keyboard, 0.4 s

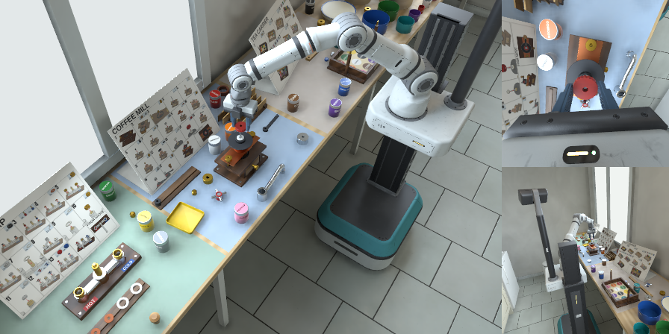R -35 1190 1137, 0 100 0, 94 0 -35, 43. Base. Camera 1410, 0 78 62, 100 0 0

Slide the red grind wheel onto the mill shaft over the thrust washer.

> a3 f17 s6 x6
